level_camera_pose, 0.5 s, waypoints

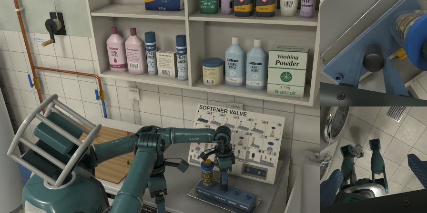R -71 747 845, 0 100 0, 20 0 -98, 110. L 180 981 1239, 0 100 0, -3 0 100, 33. Base. Camera 1092, -4 45 89, 100 9 0
R482687461500600500520500402110 L545745560500600500497500600033 B500500500

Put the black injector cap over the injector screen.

L545745560500600500497500600048
